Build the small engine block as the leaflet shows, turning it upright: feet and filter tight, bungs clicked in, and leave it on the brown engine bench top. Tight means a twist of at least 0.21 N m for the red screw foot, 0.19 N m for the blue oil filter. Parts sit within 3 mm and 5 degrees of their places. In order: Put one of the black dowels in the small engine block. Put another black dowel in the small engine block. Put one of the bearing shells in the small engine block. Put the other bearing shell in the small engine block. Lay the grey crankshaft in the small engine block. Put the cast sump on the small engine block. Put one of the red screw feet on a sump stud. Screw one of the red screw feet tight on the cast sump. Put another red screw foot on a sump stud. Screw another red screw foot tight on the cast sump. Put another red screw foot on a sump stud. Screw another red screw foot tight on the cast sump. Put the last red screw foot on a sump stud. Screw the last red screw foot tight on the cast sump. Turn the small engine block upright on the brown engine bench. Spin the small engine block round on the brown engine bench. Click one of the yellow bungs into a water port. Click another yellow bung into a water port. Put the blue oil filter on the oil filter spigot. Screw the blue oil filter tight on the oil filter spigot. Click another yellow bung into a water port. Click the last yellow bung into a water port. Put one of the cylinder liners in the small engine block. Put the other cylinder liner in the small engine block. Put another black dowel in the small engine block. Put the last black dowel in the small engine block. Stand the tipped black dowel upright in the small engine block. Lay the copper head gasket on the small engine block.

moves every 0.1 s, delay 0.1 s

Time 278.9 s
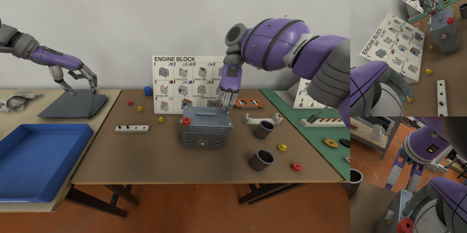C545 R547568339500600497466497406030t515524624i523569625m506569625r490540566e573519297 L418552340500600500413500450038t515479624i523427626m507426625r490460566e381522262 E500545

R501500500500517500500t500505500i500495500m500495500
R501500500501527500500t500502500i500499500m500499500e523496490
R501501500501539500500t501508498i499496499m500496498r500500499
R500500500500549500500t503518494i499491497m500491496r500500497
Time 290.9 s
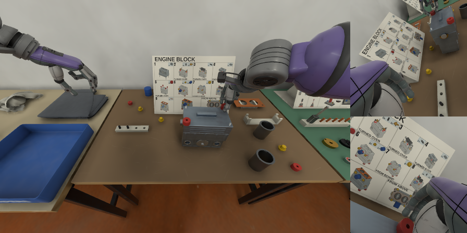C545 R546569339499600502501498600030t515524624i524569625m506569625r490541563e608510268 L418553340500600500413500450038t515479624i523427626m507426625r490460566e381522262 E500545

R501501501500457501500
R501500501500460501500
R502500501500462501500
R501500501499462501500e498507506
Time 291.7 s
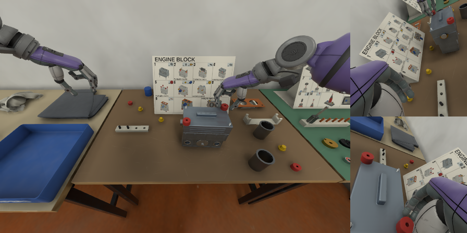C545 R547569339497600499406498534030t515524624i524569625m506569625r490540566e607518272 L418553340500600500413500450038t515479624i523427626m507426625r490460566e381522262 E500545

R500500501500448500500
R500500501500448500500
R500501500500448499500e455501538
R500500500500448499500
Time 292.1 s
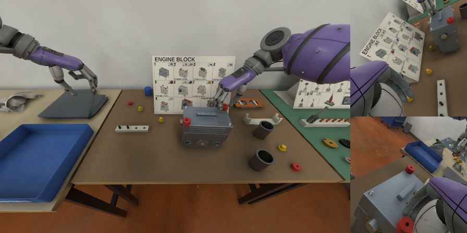C545 R547569339497600498405497469030t515524624i524569625m506569625r490540566e596520284 L418553340500600500413500450038t515479624i523427626m507426625r490460566e381522262 E500545

R500499500500447498500
R500500500499461498500
R500500500499482498500
hold
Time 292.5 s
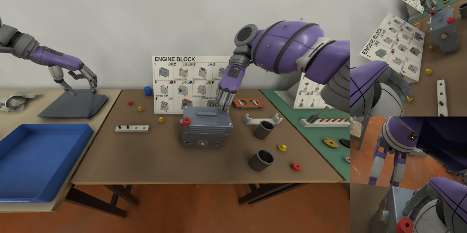C545 R547569339499600497450497414030t515524624i524569625m506569625r490540566e578521296 L418553340500600500413500450038t515479624i523427626m507426625r490460566e381522262 E500545

hold
Rt500499501m500499500
R500500501500503500500t500504501i500496501m500495500
R501500501500507500500i500496500m500495500
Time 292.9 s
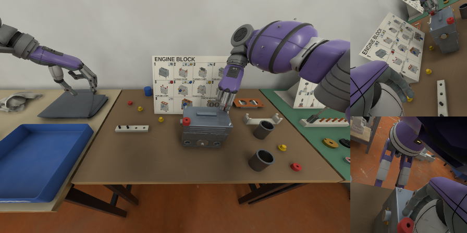C545 R547569339500600496450497413031t515524624i524569625m506569625r490540566e577520296 L418552340500600500413500450038t515479624i523427626m507426625r490460566e381522262 E500545

R501500500501516500500t500506500i500495500m500494500e515496493
R501500500501527499500t500503499i500498499m500498499
R501500500500539500500t501511497i499494499m500494498r500500499
R501500500500548500500t503519493i499491497m499490495r500500497e543497472
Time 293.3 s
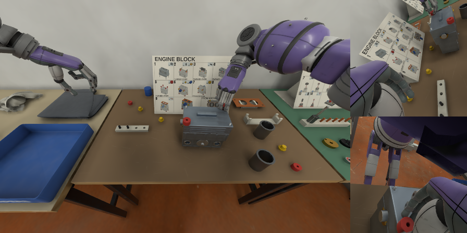C545 R547569339500600497432498427023t514528625i524565625m507566626r490540566e583520293 L418552340500600500413500450038t515479624i523427626m507426625r490460566e381522262 E500545

R501499500500552500500t503523492i498489497m499488495
R500499500501553501500t503521493r500500497
R500499500501553501500t503522493i498488496m500487495r500500497e538494461 Le499500500
R500499501501552501500
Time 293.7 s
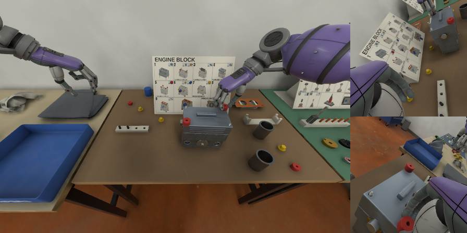C545 R547570339499600498400499500020t515530624i524564625m506565625r490540562e604518276 L418553341500600500413500450038t515479624i523427626m507426625r490460566e381522262 E500545

R500499501501549501500t503521493m500489495r500500497
R500499501501545501500t502520493i498489497m499489496r500501497e515483474
R500499501501542501500
R500499501501539501500t502519494i498490497m499491496r500501498
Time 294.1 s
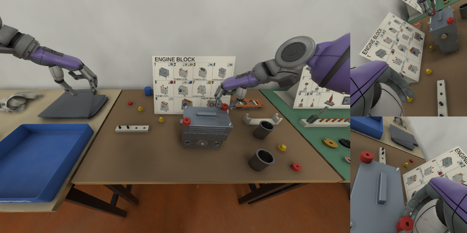C545 R547569339498600500423498564020t516530624i524564625m507564625r490541558e611512265 L418552340500600500413500450038t515479624i523427626m507426625r490460566e381522262 E500545

R500499501500537500500t501518495i498491498m499492497r500501498e503498495
R500500501500539500500t501517495e500511504
R500500502500543500500t501516495m500493497r500501499
R500499502501547500500t501516495i499492497r500501499
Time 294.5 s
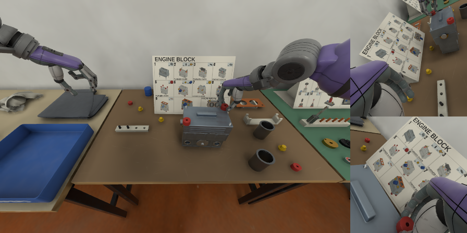C545 R546569339498600501462498592020t515529624i523564626m506564625r490542556e611512265 L418553340500600500413500450038t515479624i523427626m507426625r490460566e381522262 E500545

R500500502501549499500t501515496i499493498m500494498
R501500502500551499500t501514496i499494498m500495498
R501499503500552500500
R501499502500553499500e460487534
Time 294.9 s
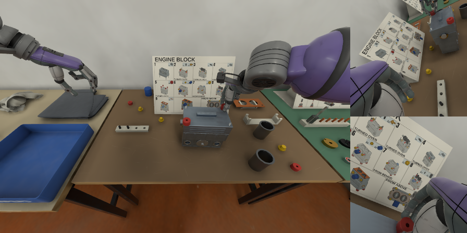C545 R546569339498600502532498595020t515528624i524563625m506563625r490543555e604511275 L418553341500600500413500450038t515479624i523427626m507426625r490460566e381522262 E500545

R502500502500552499500e456488532
R502499502500553498500e456492529
R502500501500553499500e457489523
R502500501499552499500t503517496i500496499e455483518
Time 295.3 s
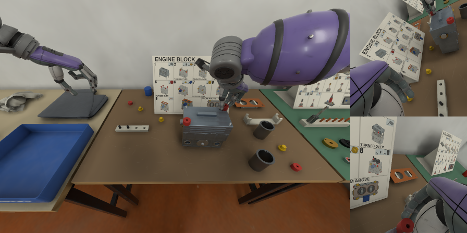C545 R547569340501600503592498538021t513527624i523562625m506563625r490543555e583505290 L418553340500600500413500450038t515479624i523427626m507426625r490460566e381522262 E500545

R502499501499554499500e457485514
R502499501500552499500e464495512
R502499501500552499500e469500510
R502499501500544500500t505515496
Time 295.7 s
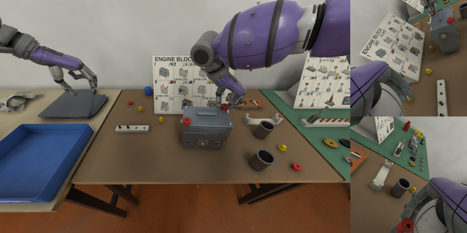C545 R547569340503600502596498473020t512528624i524562625m506564625r490543555e570502295 L418553340500600500413500450038t515479624i523427626m507426625r490460566e381522262 E500545

R502499500500523500500
Rt506514497
Rt506513497i499497499
hold
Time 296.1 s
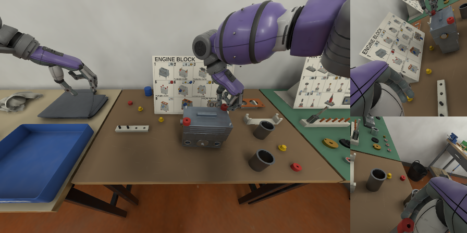C545 R547569340504600501578498437020t513528624i524562625m506565625r490543555e565504297 L418553340500600500413500450038t515479624i523427626m507426625r490460566e381522262 E500545

Rt505512497m499495498
R502499501499498501500t502506499i500499500m500498499
R501499501499496501500t499500500i501500500m500501500
R501499500500488500500t499499500i500501500e501492497
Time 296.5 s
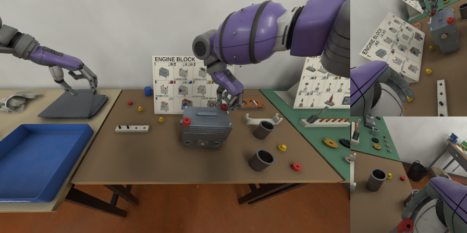C545 R547569340503600500579498438020t514528625i523562625m506564625r490543555e565504297 L418553340500600500413500450038t515479624i523427626m507426625r490460566e381522262 E500545

R501500500500477500500t499498500i500502500m500502500
R500500500500465500500t500498500i500503500m500502500
R500500499499456501500t500498500i500504500m500504500
R500500499499450500500t499498499e524484485
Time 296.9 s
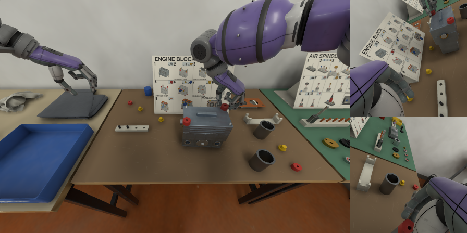C545 R547569340503600502594497465026t514525625i524564625m506567626r490543555e567500294 L418552340500600500413500450038t515479624i523427626m507426625r490460566e381522262 E500545

R499500499500448500500i500502500
R499500499500448501500e540501481
R500501499499449501500e548516480
R500501500500448500500t501501500i500501500r500498504e550520476
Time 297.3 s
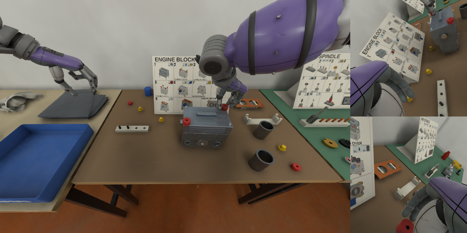C545 R547569340502600503592497539031t513523624i524567625m506570626r490543555e580496288 L418553340500600500413500450038t515479624i523427626m507426625r490460566e381522262 E500545

R500500500500448500500i500502500r500499505e549523472
R500500500500449501500t502501500r500499506
R501500500500449501500t501501500r500499506e539517466
R501500500500450501500r500499505
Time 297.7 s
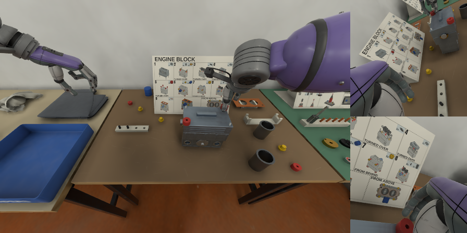C545 R546569340500600502539498592031t514523624i524569625m506570626r490542560e600505276 L418553340500600500413500450038t515479624i523427626m507426625r490460566e381522262 E500545

R501500500500451501500r500499504e524513473
R501501500499454501500
R501500500500458502500
R501500501500461502500
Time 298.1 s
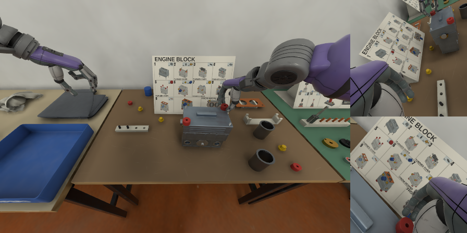C545 R546569339499600501460498592030t515524624i524569625m506570626r490540566e611511264 L418553340500600500413500450038t515479624i523427626m507426625r490460566e381522262 E500545

R501499502500462501500e501519505
R501500501499460501500e498527512
R501501500499458501500
R501501500500453501500
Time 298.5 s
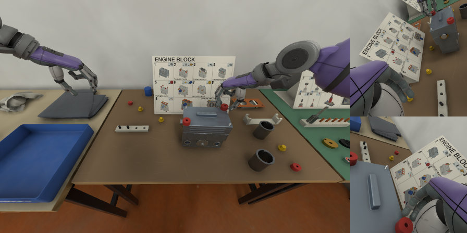C545 R547569339498600500421498562030t515524624i524569625m506570626r490540566e611518267 L418553341500600500413500450038t515479624i523427626m507426625r490460566e381522262 E500545

R500500501500449500500
R500500501500447500500
R499500501500447500500
R499501500500447499500e456499538
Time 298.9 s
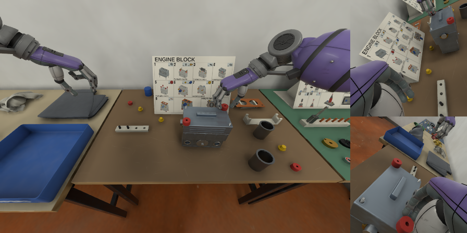C545 R547569339497600498400497494030t515524624i524569625m506570626r490540566e602524279 L418553340500600500413500450038t515479624i523427626m507426625r490460566e381522262 E500545

R500501500500447499500e452494536
R501500501500448498500
R500499501500451498500e453493525
R499500500500455498500e458482518
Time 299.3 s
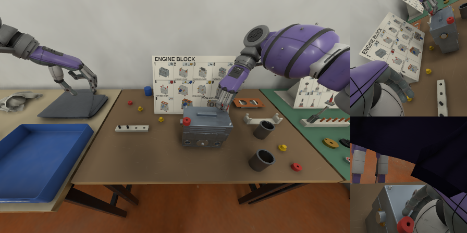C545 R547569339498600497432497427030t515524624i524569625m506570626r490540566e584523293 L418552340500600500413500450038t515479624i523427626m507426625r490460566e381522262 E500545

R500500500500459498500e463473512
R502499501500469498500e472476507
R502498501500484499500
hold
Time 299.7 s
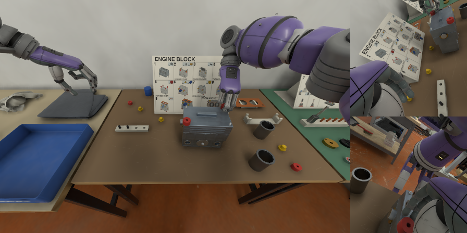C545 R547569339501600497484497401030t515524624i524569625m506570626r490540566e569515298 L418553340500600500413500450038t515479624i523427626m507426625r490460566e381522262 E500545

hold
hold
R499499500501503499500t500504500i500496500m500495500
R499499500500507499500t500509500
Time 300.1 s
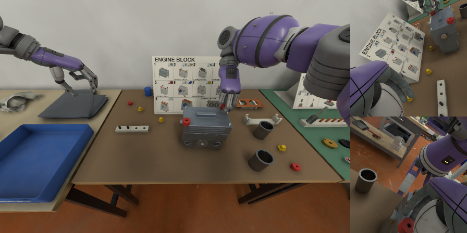C545 R547570339501600497487497401030t515524624i524569625m506570626r490540566e568515299 L418553341500600500413500450038t515479624i523427626m507426625r490460566e381522262 E500545

R500500500500517500500t500504500i500495500m500494500
R500501500500527500500t500504500i500495500m500499499e517499494 Le499500500
R501501500500539500500t501500500i499500500m500498499
R500501500500547500500t502514496i499495498m500492496r500500499
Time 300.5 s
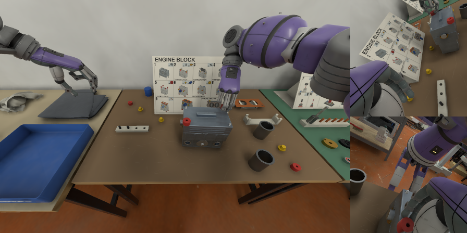C545 R547569339501600497465498406022t514529624i524564625m506567626r490540566e572515297 L418553341500600500413500450038t515479624i523427626m507426625r490460566e381522262 E500545

R500501500501551501500t504527490i498488496m499485494r500500497
R500500500501551501500t505536483i497482493m499480491e551504470
R500500500500551501500t504535484m499481492r500500497
R500499501500551501500r500500497
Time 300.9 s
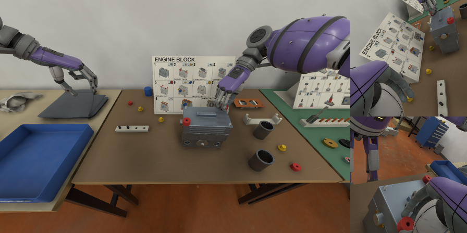C545 R547569339499600497408498461018t515532624i524564625m506565625r490540563e595515284 L418552340500600500413500450038t515479624i523427626m507426625r490460566e381522262 E500545

R500499501501551500500e536490462
R499500501501552500500r500500497
R499500502501549501500t503532485i498483494m500483493r500501497e521485469
R500499502501545501500t503532486i498484495m500484494
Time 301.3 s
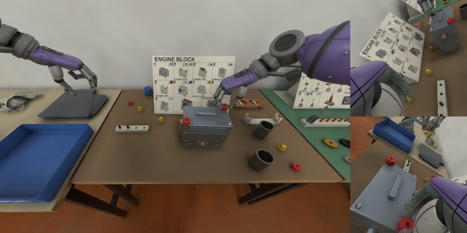C545 R547569339498600498406499534018t515531624i524563625m506564625r490540560e608510270 L418552340500600500413500450038t515479624i523427626m507426625r490460566e381522262 E500545

R500499502501540500500t503531487i498485495m500485494r500501498
R500500502501536500500t504530487i497487495r500501498e501481489
R500500503501534500500t505528489i497488496m499485494e500491495
R500500503500536500500t506525491i497490497m499487495r500501499e500500500
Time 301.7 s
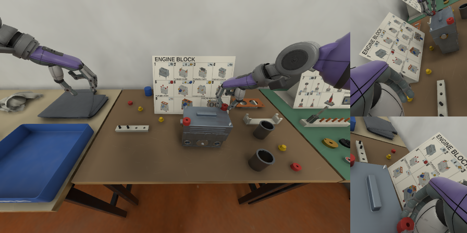C545 R546569339497600500434498575018t512531624i525562625m507565625r490542557e609504265 L418553340500600500413500450038t515479624i523427626m507426625r490460566e381522262 E500545

R501500503500538499500t508524491i497491497r500501499e499508506
R502500504501540499500t509523492i497492497m499488495e497515512
R502500504501544499500t511523492i497493497e489509520
R502500503501548499500t513523493m499489496
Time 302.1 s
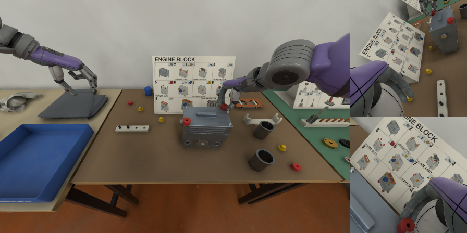C545 R546569339497600501482498598018t508530623i524561625m507564625r490543556e609507266 L418553340500600500413500450038t515479624i523427626m507426625r490460566e381522262 E500545

R501499503501533498500t514523492i498492497
Rt516525491m499489495
R502499502500504499500
Rt518526491m498488495
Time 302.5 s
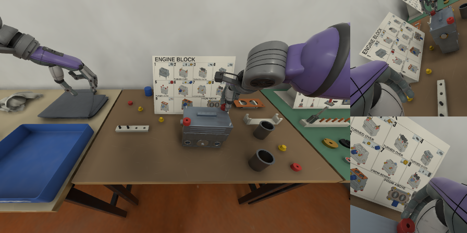C545 R546569339498600503527498596018t506530623i524561624m507565626r490543556e603506274 L418553340500600500413500450038t515479624i523427626m507426625r490460566e381522262 E500545

Rt519526491m498487495
Rt514520494i498494498m499490496
Rt505507499i499498500m500497499
Rt500499500i500501500m501500500
R502498502t500499500i500501500m501501500
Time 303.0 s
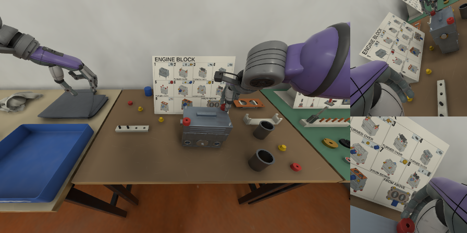C545 R546569339498600503527498596019t506530623i524561624m507565625r490543556e603506274 L418553340500600500413500450038t515479624i523427626m507426625r490460566e381522262 E500545

R501498502t501499500i500502500m501502500
R500498501t501499500i500502500m500503500
R500498500t503495500i500506500m500506500r500499502
R500497500t507492500i500509501m499507500r500499505
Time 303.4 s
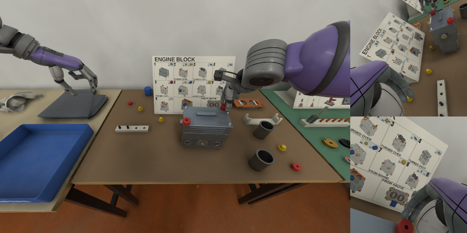C545 R546569340499600503528498596025t505526624i524564625m508567626r490543556e603506274 L418553340500600500413500450038t515479624i523427626m507426625r490460566e381522262 E500545

R500495500t509492501r500497506
R501489500t506497501r500498506
R501484500i500502500r500499505
R500485500t501502500r500500504
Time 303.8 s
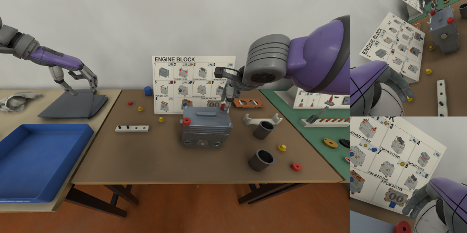C545 R546566340499600503528498596040t514518624i524572625m507574626r490540562e603505273 L418553340500600500413500450038t515479624i523427626m507426625r490460566e381522262 E500545

R499489500
hold
R500499500
hold
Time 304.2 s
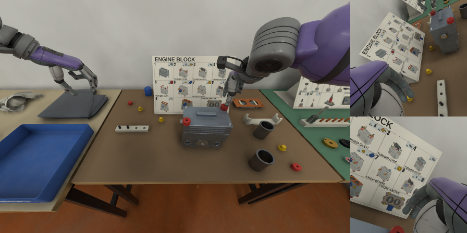C545 R546561340499600503528498596038t514520624i524573625m507574626r490540566e603504273 L418553340500600500413500450038t515479624i523427626m507426625r490460566e381522262 E500545

hold
R501493499500499500500t501497500i499503500m499503500
R503487498500497500500
R509490495500491500500m500502500e514508486
R515497491500485500500t500499500i500501500
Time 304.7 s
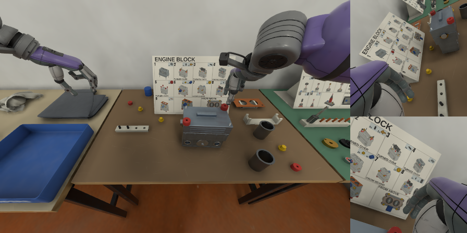C545 R547558339499600503525497597043t515518624i523576625m506576626r490540566e606504270 L418553340500600500413500450038t515479624i523427626m507426625r490460566e381522262 E500545

R519505488500482500500
R520510487500481500500
R519513487500480500500
R520513488500480500500
